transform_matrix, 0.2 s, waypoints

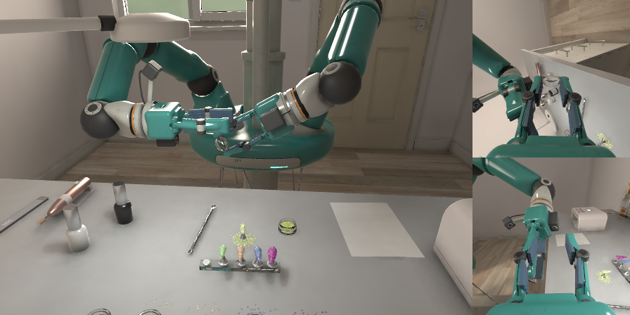R 604 -41 153, -1 100 2, 100 1 -1, 47. L 567 -42 98, -6 -86 -50, 18 49 -85, 29. Camera 1162 48 331, -91 -11 -41, -11 99 -2
right matrix: 0.012 1.000 -0.015 0.604 -0.017 0.015 1.000 -0.041 1.000 -0.012 0.017 0.153; gripper: 0.047
left matrix: -0.982 0.180 -0.061 0.567 0.143 0.487 -0.862 -0.042 -0.125 -0.855 -0.504 0.098; gripper: 0.029

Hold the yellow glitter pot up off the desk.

right matrix: -0.004 1.000 -0.005 0.607 0.002 0.005 1.000 -0.039 1.000 0.004 -0.002 0.142; gripper: 0.045
left matrix: -0.995 0.088 0.051 0.574 -0.024 0.279 -0.960 -0.033 -0.099 -0.956 -0.275 0.123; gripper: 0.020
